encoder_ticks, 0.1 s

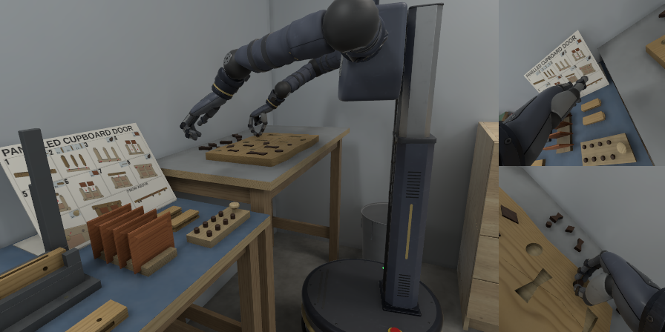R joints 75 57 -102 123 26 -65 86, 495 -202 889, 7 0 -100, 100 0 7, 9, tips 16 36 123, 24 57 125, 5 62 125, -10 43 56, -22 42 51. L joints 53 88 -63 122 58 -52 44, 467 385 973, 0 0 -100, -100 0 0, 0, tips 64 -96 80, 23 -81 105, 5 -84 111, -13 -78 106, -32 -69 91. Torso joints 724. Base. Camera 92 1173 1133, 30 -91 -27, -95 -30 -5
2900,2692,885,3446,2346,1306,3021,9,16,36,123,24,57,125,5,62,125,-10,43,56,-22,42,51,2646,3054,1330,3439,2710,1451,2552,0,64,-96,80,23,-81,105,5,-84,111,-13,-78,106,-32,-69,91,724,0,0,2048

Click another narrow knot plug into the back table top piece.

2892,2688,883,3441,2336,1310,3026,0,17,44,120,23,54,123,5,56,123,-10,43,56,-21,41,52,2646,3054,1330,3439,2710,1452,2552,0,64,-97,79,23,-81,105,4,-84,111,-13,-78,106,-32,-69,92,724,0,0,2048
